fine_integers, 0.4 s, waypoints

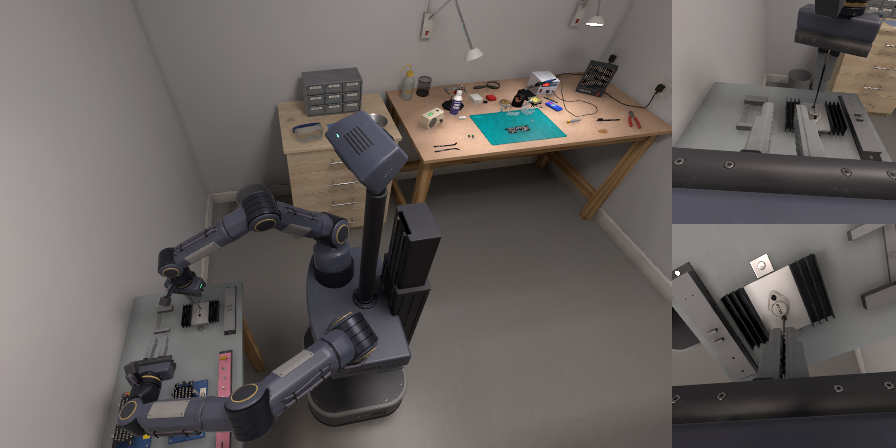R 554 -65 87, 0 0 -100, 95 -32 0, 2. L 624 94 144, 1 -97 -25, -100 -1 0, 20. Base. Camera 179 595 1150, -11 -65 -75, -98 18 0
55444,-6498,8692,25535,18261,-26,249,62446,9382,14358,13981,-13927,10828,2015,0,0,0

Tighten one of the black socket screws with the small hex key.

55463,-6501,9213,25761,18022,41,0,62458,9383,14349,13988,-13932,10823,2015,-7,-12,1
